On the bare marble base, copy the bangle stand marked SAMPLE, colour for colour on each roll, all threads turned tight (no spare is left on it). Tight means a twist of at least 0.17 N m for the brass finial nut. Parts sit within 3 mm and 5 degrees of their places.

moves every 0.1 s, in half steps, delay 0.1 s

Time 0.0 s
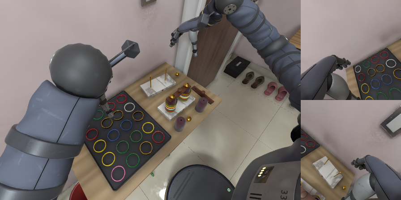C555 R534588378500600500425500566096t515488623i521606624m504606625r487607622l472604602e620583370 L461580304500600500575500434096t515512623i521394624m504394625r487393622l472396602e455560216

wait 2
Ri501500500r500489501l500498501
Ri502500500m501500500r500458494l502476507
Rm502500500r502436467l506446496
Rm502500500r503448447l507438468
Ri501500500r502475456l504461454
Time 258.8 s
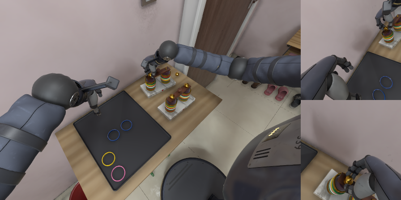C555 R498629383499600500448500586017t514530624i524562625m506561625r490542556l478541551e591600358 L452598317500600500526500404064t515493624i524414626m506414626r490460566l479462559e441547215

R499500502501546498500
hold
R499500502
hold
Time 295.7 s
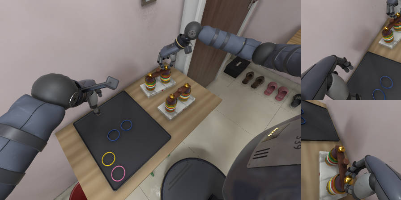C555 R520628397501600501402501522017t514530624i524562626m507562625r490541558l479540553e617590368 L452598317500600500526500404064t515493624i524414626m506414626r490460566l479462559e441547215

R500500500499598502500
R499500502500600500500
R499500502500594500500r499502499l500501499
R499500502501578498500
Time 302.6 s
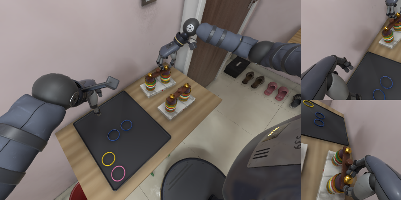C555 R520628397501600501403501476028t515525625i524568626m506568625r490541561l478540556e613589369 L452598317500600500526500404064t515493624i524414626m506414626r490460566l479462559e441547215

R498500499500402500500r500499505l500500502
R498500499500416500500r500500502
R499500497500434500500r500500501l501500501
R501500498500462500500m500502501l501500501
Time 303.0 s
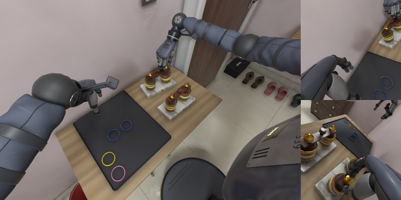C555 R520628397500600500439500421028t515525625i524568626m506567625r490540565l478539558e595583371 L452598317500600500526500404064t515493624i524414626m506414626r490460566l479462559e441547215

R502500501500486500500
hold
hold
Rt500504500i500496500m500496500
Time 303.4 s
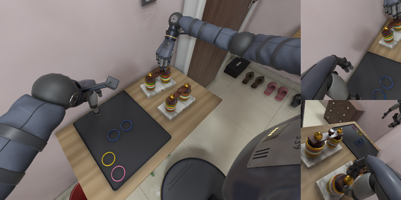C555 R520628397500600500448500414028t515525625i524568626m506568626r490540566l479539559e589580371 L452598317500600500526500404064t515493624i524414626m506414626r490460566l479462559e441547215

Rt500506500i500494500m500494500
Rt500506500i500494500
R500498500t500505500i500494500m500494500
Rt500502499i500498499m500499499
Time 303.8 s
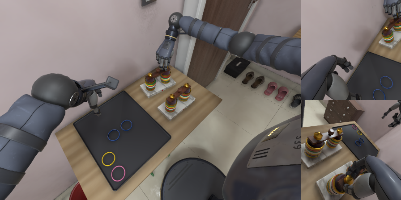C555 R520628397500600500448500415020t515529625i524563626m506564626r490540566l479539559e589580371 L452598317500600500526500404064t515493624i524414626m506414626r490460566l479462559e441547215

R500500500t500507498i499496499m500496498
Rt501512496i499494498m500494497r500500497l500500498
Rt501516495i498492498m500492497
R500498500500502500500r500500497l501500497
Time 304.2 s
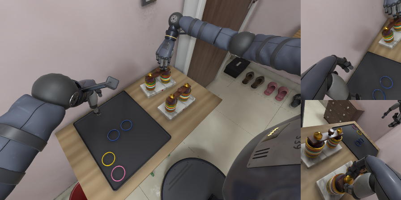C555 R520628397500600500448500415018t515530624i524562626m507563625r490540564l479539558e589580371 L452598317500600500526500404064t515493624i524414626m506414626r490460566l479462559e441547215

R500498500500522500500m499492497r500500497
R500500500500548500500r500500497l501501498
R500500500502572501500l500500498
R500500500502590501500r500500497l500500498
